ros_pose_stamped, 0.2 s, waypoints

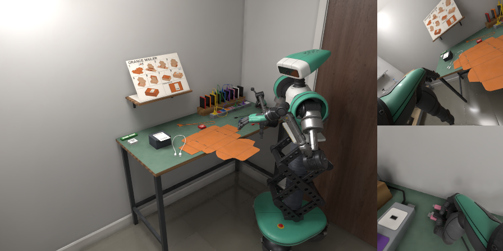R 136 -725 856, 29 -37 -88, -79 -62 0, 2, tips 18 35 106, 19 59 107, 6 45 65, -10 42 59, -22 41 53. L 370 341 1129, 24 -13 -96, -84 46 -27, 96, tips 15 12 123, 21 -106 124, 4 -106 125, -13 -107 122, -28 -104 102. Base. Camera 599 1632 1763, 7 -91 -42, -100 -6 -4
right_pose: {position: {x: 0.1359, y: -0.7252, z: 0.8562}, orientation: {x: 0.872, y: -0.425, z: 0.218, w: 0.106}}
right_gripper: {position: 0.0023}
right_thumb: {thumb_x: 0.0181, thumb_y: 0.0347, thumb_z: 0.1064}
right_index: {index_x: 0.0187, index_y: 0.0592, index_z: 0.1071}
right_middle: {middle_x: 0.0064, middle_y: 0.0448, middle_z: 0.0654}
right_ring: {ring_x: -0.0103, ring_y: 0.0415, ring_z: 0.0589}
right_little: {little_x: -0.0217, little_y: 0.0408, little_z: 0.0530}
left_pose: {position: {x: 0.3698, y: 0.3415, z: 1.1288}, orientation: {x: -0.505, y: 0.852, z: -0.118, w: 0.069}}
left_gripper: {position: 0.0960}
left_thumb: {thumb_x: 0.0151, thumb_y: 0.0120, thumb_z: 0.1231}
left_index: {index_x: 0.0211, index_y: -0.1057, index_z: 0.1242}
left_middle: {middle_x: 0.0040, middle_y: -0.1062, middle_z: 0.1253}
left_ring: {ring_x: -0.0125, ring_y: -0.1069, ring_z: 0.1215}
left_little: {little_x: -0.0281, little_y: -0.1044, little_z: 0.1022}
base: {forward: 0.0000, left: 0.0000, turn_left: 0.000}

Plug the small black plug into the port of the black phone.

right_pose: {position: {x: 0.1356, y: -0.7247, z: 0.8556}, orientation: {x: 0.873, y: -0.424, z: 0.217, w: 0.106}}
right_gripper: {position: 0.0000}
right_thumb: {thumb_x: 0.0186, thumb_y: 0.0373, thumb_z: 0.1056}
right_index: {index_x: 0.0188, index_y: 0.0563, index_z: 0.1057}
right_middle: {middle_x: 0.0064, middle_y: 0.0448, middle_z: 0.0651}
right_ring: {ring_x: -0.0105, ring_y: 0.0419, ring_z: 0.0585}
right_little: {little_x: -0.0212, little_y: 0.0408, little_z: 0.0530}
left_pose: {position: {x: 0.3697, y: 0.3414, z: 1.1288}, orientation: {x: -0.505, y: 0.852, z: -0.119, w: 0.069}}
base: {forward: 0.0000, left: -0.0001, turn_left: 0.000}
